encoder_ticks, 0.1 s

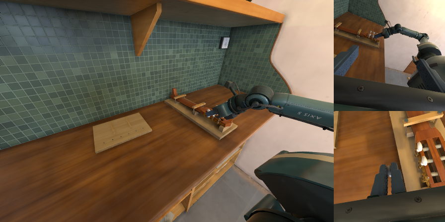R joints 77 106 -74 127 -99 46 19, 421 -419 138, 72 10 -69, 15 -99 1, 8. L joints 53 46 0 116 -51 79 -7, 347 164 381, 2 -99 -13, -98 -5 19, 110. Torso joints 422. Base. Head -26 32. Camera 110 -39 430, 76 -37 -53, -44 -90 0
2924,3256,1205,3497,920,2566,2263,8,2647,2567,2048,3364,1465,2944,1971,110,422,0,0,2048,1752,2412

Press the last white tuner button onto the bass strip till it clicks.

2918,3308,1193,3452,1016,2535,2129,0,2647,2567,2048,3364,1465,2944,1970,110,422,0,0,2048,1753,2411
